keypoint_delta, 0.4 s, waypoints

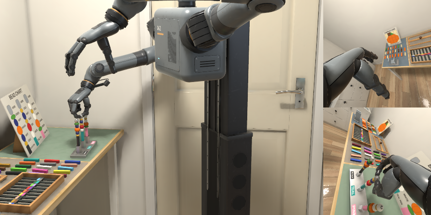R -374 487 1862, -2 100 -5, -68 -5 -74, 3, tips 17 32 107, 25 58 109, 6 45 63, -14 43 56. L -191 168 1155, -6 100 -1, 92 6 38, 96, tips 17 13 122, 29 -106 123, 6 -107 125, -18 -107 121. Base. Camera 639, -1 23 97, 100 2 0

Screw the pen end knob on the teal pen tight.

R505499498492500489487500518t502505498i500496498m500500500r500500500 L499500500 B500500500
